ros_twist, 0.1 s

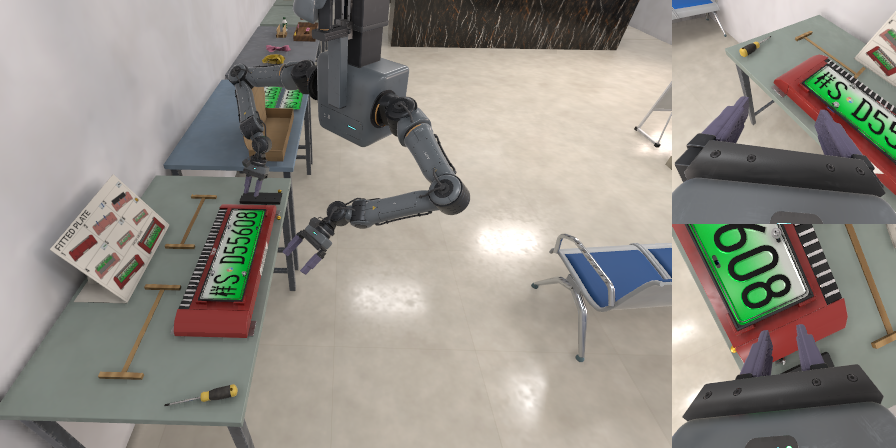R 361 -260 131, 46 9 -88, 49 -86 16, 36. L 515 238 196, 84 -9 -53, -10 -99 1, 94. Base. Camera 1020 943 1100, -53 -54 -66, -72 69 1

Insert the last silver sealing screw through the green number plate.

right_twist: {linear: {x: -0.133, y: -0.061, z: -0.125}, angular: {x: -0.27, y: 0.77, z: 0.41}}
right_gripper: {position: 0.036}
left_twist: {linear: {x: 0.000, y: 0.000, z: 0.000}, angular: {x: 0.00, y: 0.00, z: 0.00}}
left_gripper: {position: 0.094}
cmd_vel: {linear: {x: 0.000, y: 0.000}, angular: {z: 0.00}}
